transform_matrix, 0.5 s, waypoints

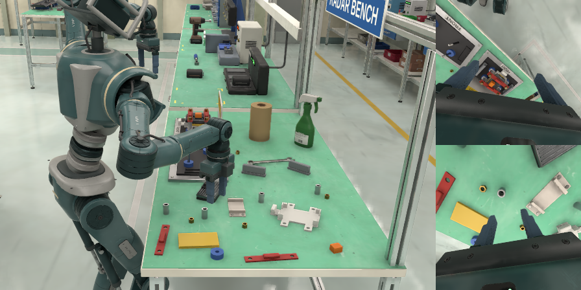R 206 -420 939, 1 1 -100, 94 34 1, 48. L 328 256 1162, 0 0 -100, 0 100 0, 110. Base. Camera -500 -1425 1619, 53 75 -39, 83 -56 3
right matrix: -0.344 0.939 0.007 0.206 0.939 0.344 0.006 -0.420 0.004 0.009 -1.000 0.939; gripper: 0.048
left matrix: -1.000 0.000 -0.001 0.328 0.000 1.000 -0.002 0.256 0.001 -0.002 -1.000 1.162; gripper: 0.110
base: 0.000 0.000 0.000

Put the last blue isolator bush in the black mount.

right matrix: -0.173 0.985 0.006 0.121 0.985 0.173 0.001 -0.563 0.000 0.006 -1.000 0.910
left matrix: -1.000 0.000 0.000 0.328 0.000 1.000 -0.001 0.256 0.000 -0.001 -1.000 1.162
